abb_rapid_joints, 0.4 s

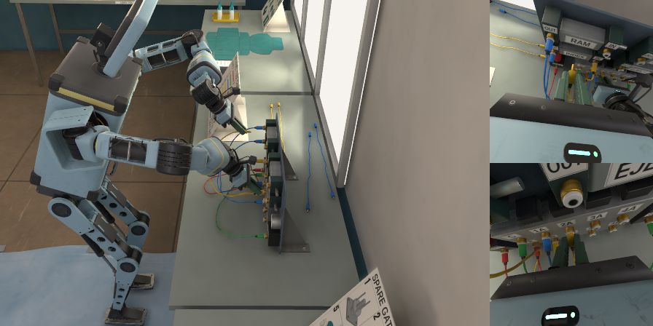R joints 122 28 -125 99 45 -53 98, 618 -154 111, 65 0 -76, -1 -100 0, 12. L joints 129 12 -101 100 64 -80 93, 559 -8 282, 65 1 -76, 0 -100 -1, 12. Torso joints 442. Base. Camera 538 -1445 1218, 2 80 -61, 100 -1 1
T_ROB_R: MoveAbsJ [121.8,27.7,-125.5,99.5,44.6,-52.8,97.8], vmax, fine, tool0;
T_ROB_R: g_MoveTo 12.1;
T_ROB_L: MoveAbsJ [129.4,11.8,-101.3,100.3,64.2,-79.7,93.1], vmax, fine, tool0;
T_ROB_L: g_MoveTo 12.1;
Set_torso [442.1];
Set_base [0.0,0.0,0.0];

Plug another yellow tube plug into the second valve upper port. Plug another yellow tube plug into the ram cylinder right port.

T_ROB_R: MoveAbsJ [121.7,27.6,-125.3,99.8,44.1,-53.3,98.3], vmax, fine, tool0;
T_ROB_R: g_MoveTo 0.1;
T_ROB_L: MoveAbsJ [129.4,11.8,-101.3,100.4,64.2,-79.7,93.2], vmax, fine, tool0;
T_ROB_L: g_MoveTo 0.2;
Set_base [-0.5,0.0,0.0];
